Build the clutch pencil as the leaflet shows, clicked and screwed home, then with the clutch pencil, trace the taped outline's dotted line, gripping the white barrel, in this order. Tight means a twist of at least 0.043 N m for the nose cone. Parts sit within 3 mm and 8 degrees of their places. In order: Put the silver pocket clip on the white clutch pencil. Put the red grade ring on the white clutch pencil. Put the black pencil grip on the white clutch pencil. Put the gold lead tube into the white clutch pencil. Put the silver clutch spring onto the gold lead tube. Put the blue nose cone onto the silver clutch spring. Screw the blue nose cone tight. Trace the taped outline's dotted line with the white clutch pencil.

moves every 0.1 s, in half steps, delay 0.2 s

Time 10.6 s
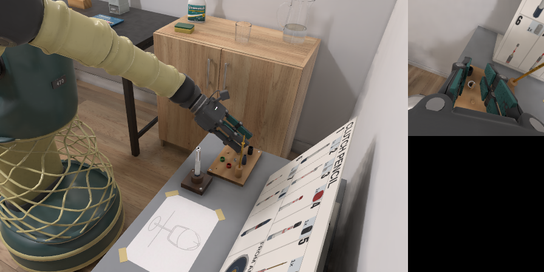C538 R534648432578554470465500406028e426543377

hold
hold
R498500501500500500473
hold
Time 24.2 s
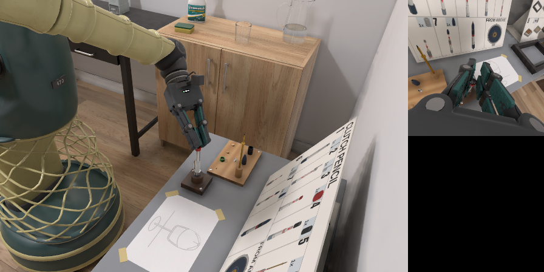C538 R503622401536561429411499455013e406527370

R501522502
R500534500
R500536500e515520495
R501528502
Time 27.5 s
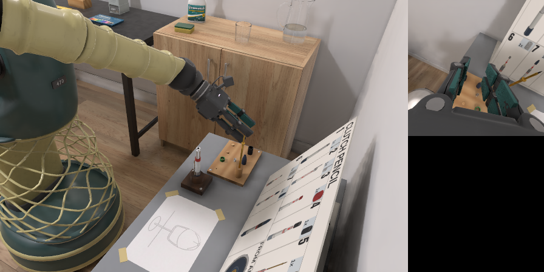C538 R537634430579559483480500402034e416541367

R514534507502488499500e510530489
R505518502e506516493
Re500508496
R500500500
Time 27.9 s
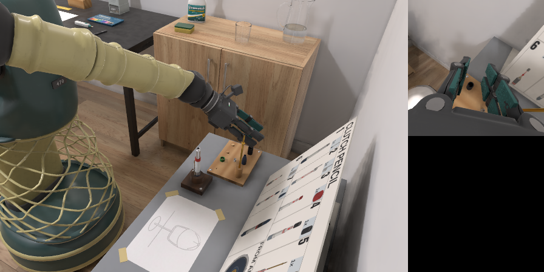C538 R543640432580559493492500400034e418546366

hold
R500500500500500500491
R498508501
R498518501
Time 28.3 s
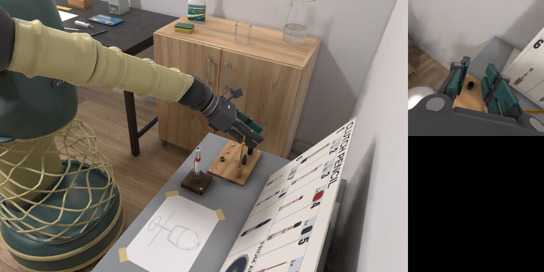C538 R543641432581559494493500400034e418547366

R498530501
R499534503
R501528502
R500518500
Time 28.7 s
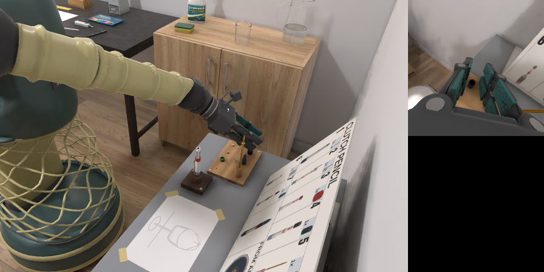C538 R542645432581559494493500400025e419549365

R500508500
hold
hold
R498500501500500500475
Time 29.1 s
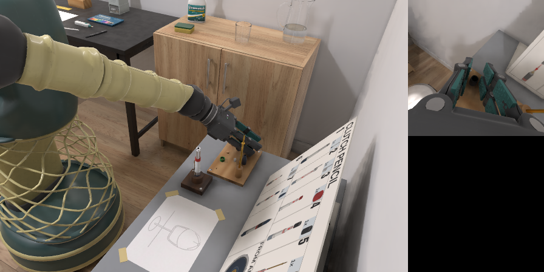C538 R542650432581559494493500400025e421552365

hold
hold
hold
hold
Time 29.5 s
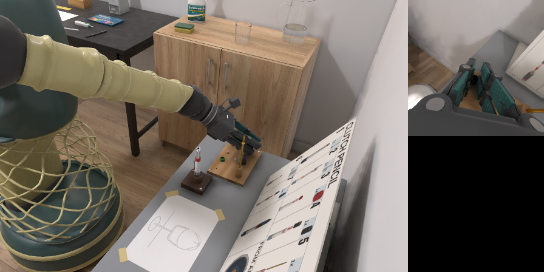C538 R542650432581559494493500400014e421552365

hold
R500484500e496494500
R497468499e488482499
R484452488500502500500e471464493
R466440471500506500500e452452486
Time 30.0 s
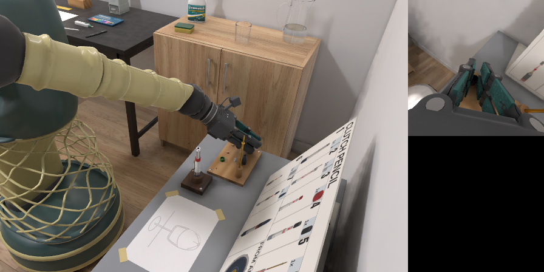C538 R542648432581559494492500400014e420552365

R448438455500510500500e436454473
R433442446500510500500e424456466
R428446440498510501500e416460463
R427446438498512501500e413462466
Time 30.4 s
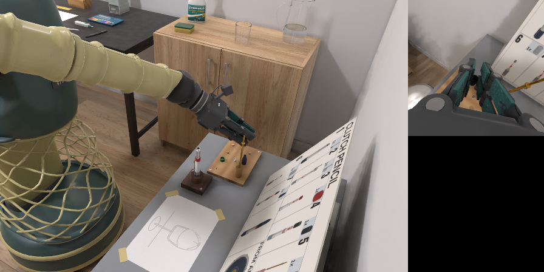C538 R534635425581558490488500401014e411543361

R428444440501512502500e412464469
R429444442501512502500e408466470
R432450445500512500500e415472476
R442460451498510501500e426478480
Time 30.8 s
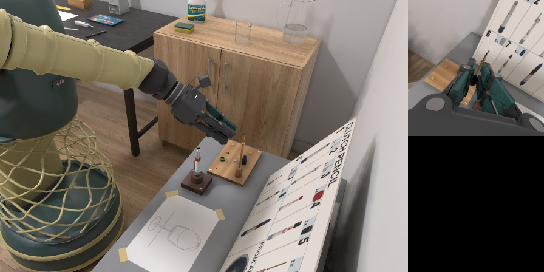C538 R518623412580558484480500402014e392535353

R461478467499508503500e452488486
R481498482e479500492
R495506493e494502496
Re498500501
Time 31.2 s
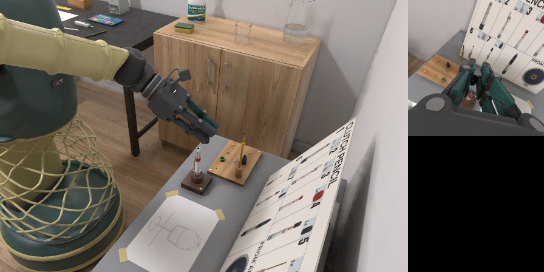C538 R507616403578559479474500403014e376531348

hold
hold
R488504499
R478508499
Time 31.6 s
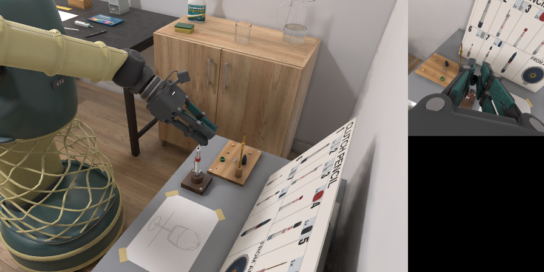C538 R507617402578559478474500404014e375532347

R478512499
R488514499
R496516502
R498514501
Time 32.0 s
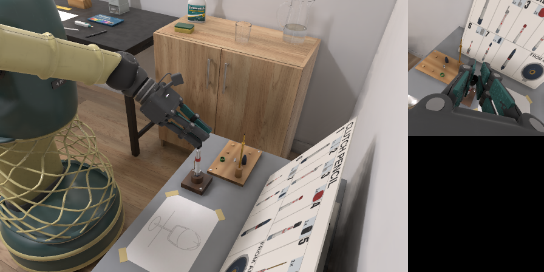C538 R503619401578559478474500404014e373533346

hold
hold
hold
R501510502
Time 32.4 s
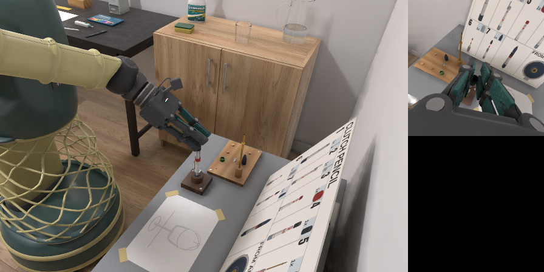C538 R503621401578559478474500404014e374534345

R501520502
R502528499
R500528500e512522488
R500524500e510522489
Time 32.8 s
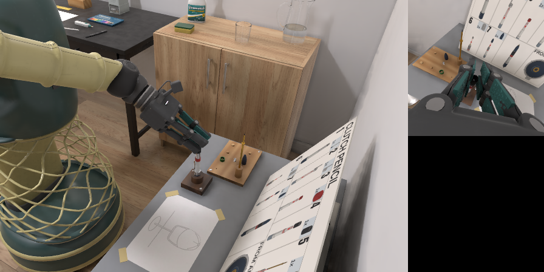C538 R503624402578559478474500404014e375534345

R500518500e508514494
R501514502e507510497
R500520500500500500500e508510499
hold
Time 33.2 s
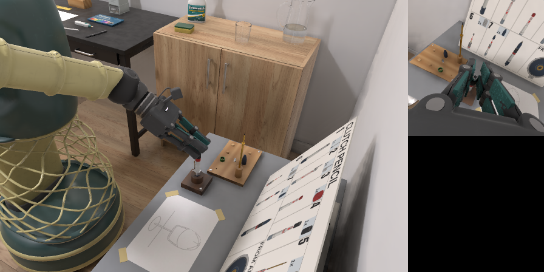C538 R503628402579558478474500404014e377538343

hold
hold
R502512499
R502504499
R502498499
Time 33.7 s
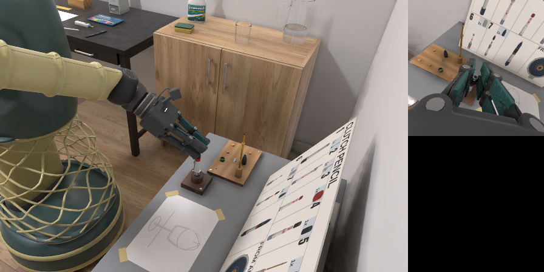C538 R503628402579557478474500404014e377539343

R502492499
R500490500
hold
hold
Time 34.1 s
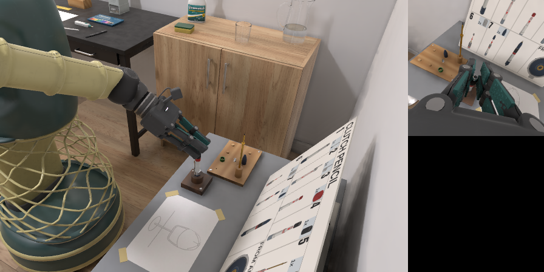C538 R503627402578558479474500404014e377537344

hold
R500504500
R500508500
hold
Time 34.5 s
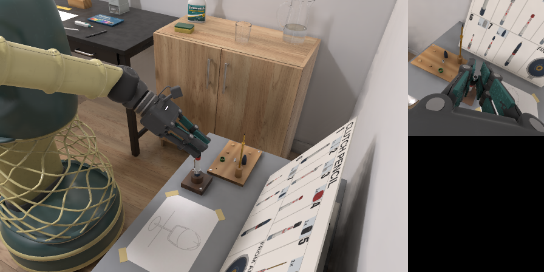C538 R503627402578558479474500404014e376537344

R501502502500500500521
hold
hold
R500500500
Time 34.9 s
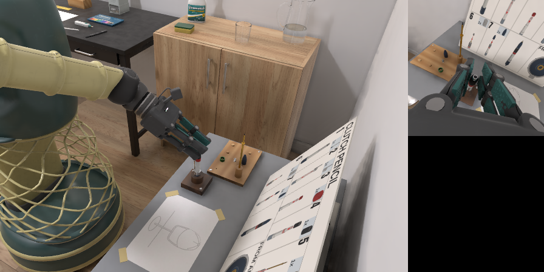C538 R503628402578558479474500404030e377538344

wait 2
R500482500
R503466501499500503500e488480507
R511454504503500512500
R523456507505498522500
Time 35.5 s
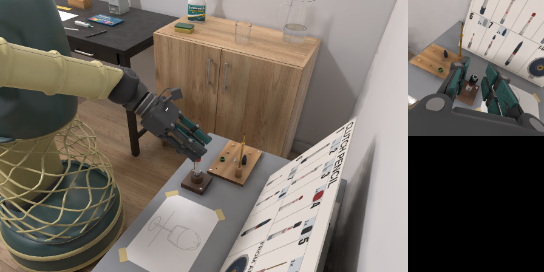C538 R503626401578558479474500404035e376537344

R533468510508498529500e516440552
R537482510508498534500e532456549
R538492507509498535500e542474541
R535496511509498535500e548494529
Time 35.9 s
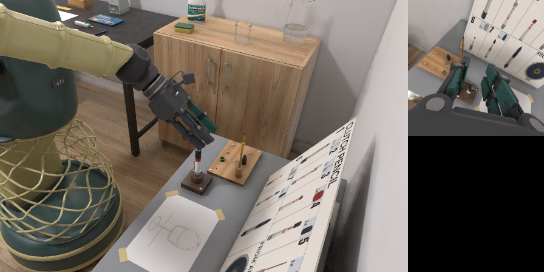C538 R507618403569570481475500403035e377526352

R533496512509498535500
R533496510510498537500
R533494510510498537500
R533494512509498535500
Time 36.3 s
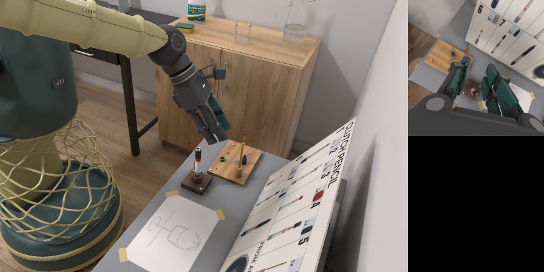C538 R515617405549586487476499403035e387524359

R532494512509498535500
R531494511509498535500e570534524
R528500510508496534500
R526510508507498530500
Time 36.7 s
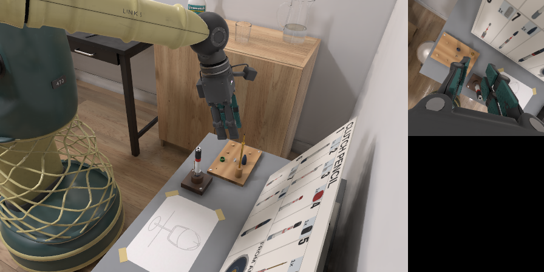C538 R522615407523597494478500402035e401529364

R518520507503498521500
R511524504500500511500
R503518501
R500506500500500500500
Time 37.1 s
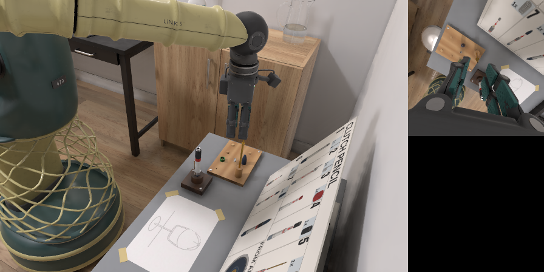C538 R527617409501600500480500402035e414536370

hold
hold
R500510500500500500482
R502520499
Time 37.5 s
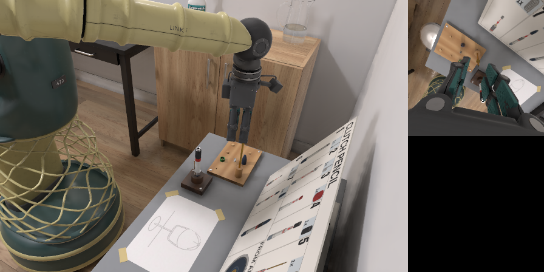C538 R528620409500600500480500402035e416537371

R503524501
R501520502
R498510501
hold
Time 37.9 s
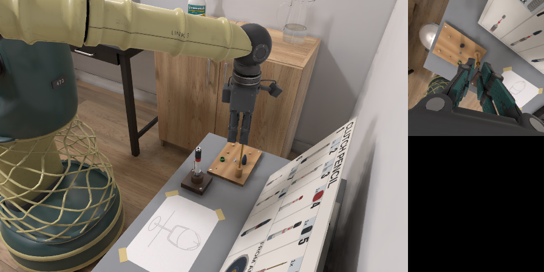C538 R528623409500600500480500402017e417538370

hold
R501500502500500500483
hold
R500500500
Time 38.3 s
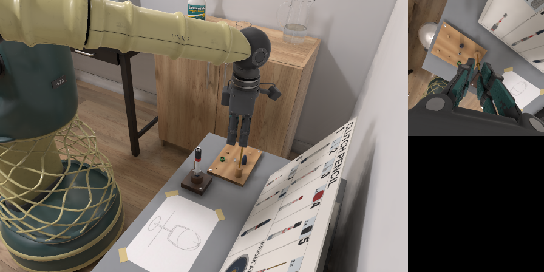C538 R528624409500600500480500402017e417539370

hold
hold
hold
R501488502
R501476502
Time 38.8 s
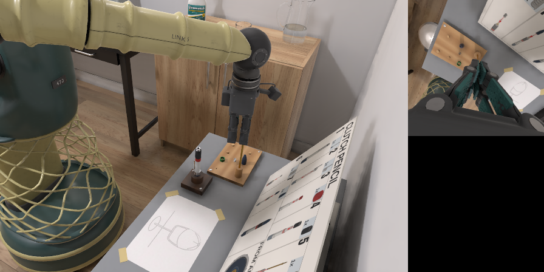C538 R528625409500600500480500402003e417539370

R498460501e491490500
R498448501e487486501
R493440499e484480503
R483436501
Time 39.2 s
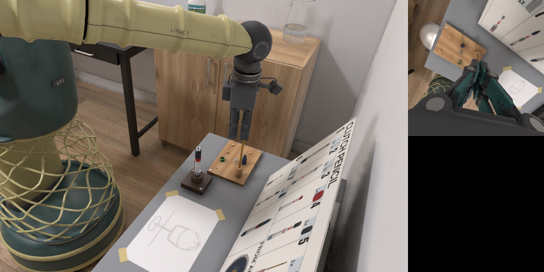C538 R528620409500600500480500402003e416537371

R460436498
R436440493
R422440491
R420440491
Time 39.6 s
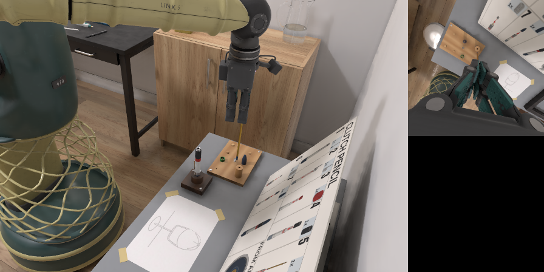C538 R524606409500600499480499402003e410531370

R427444493e433476471
R439454494
R459478496
R480500498
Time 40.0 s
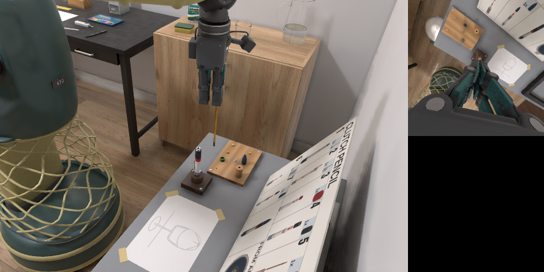C538 R507593407500600500480500402003e394524364

R494506501
hold
hold
hold
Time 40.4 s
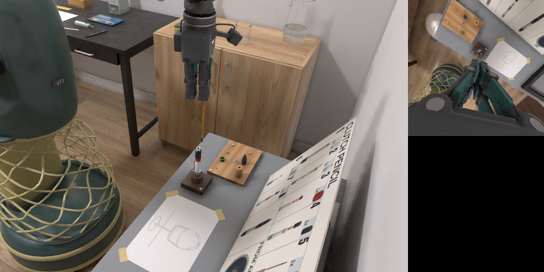C538 R501591406500600500480500402003e390523362

R493502490
R489504481
R490506482
R496512491
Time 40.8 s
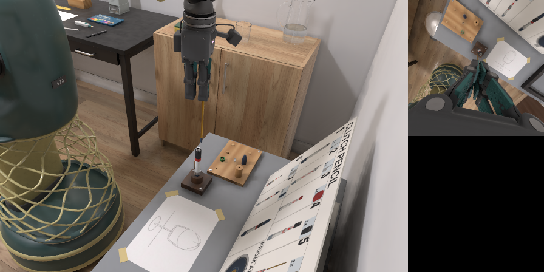C538 R500592404500600500480499402003e388523360

R499514498
R498512501
hold
hold
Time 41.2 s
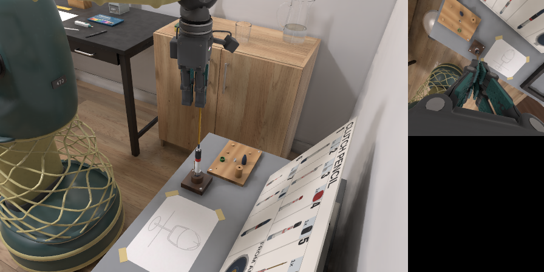C538 R500594402499600500480500402003e387524359

hold
hold
R501514502
R501532502
R500550500
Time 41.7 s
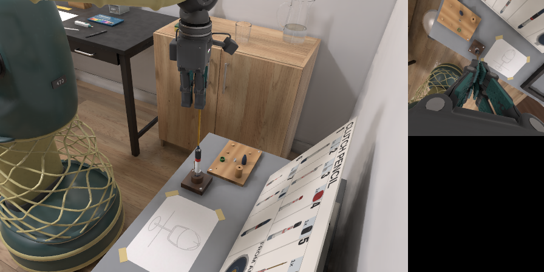C538 R499594402500600500480500402003e387524359

R500560500
R500566500e509526485
R500566500
R498564501
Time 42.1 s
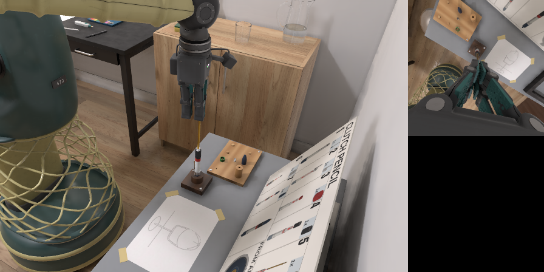C538 R499604402499600500480500402003e389526358

R499560503
R500550500
R500538500
R498528501
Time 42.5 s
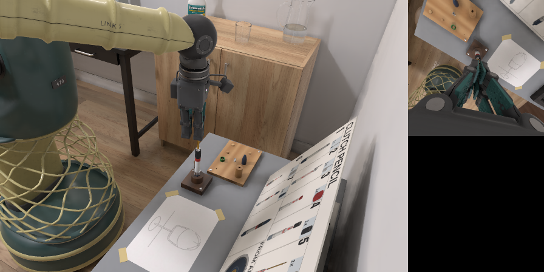C538 R499618403499600500480500402003e392531356

R499520503
R500522500
R500526500e507516490
R499526498e507516490
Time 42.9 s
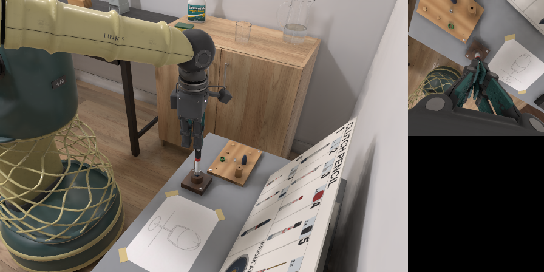C538 R499624403500600499480499402003e393533356

hold
hold
hold
R500516500502500504500
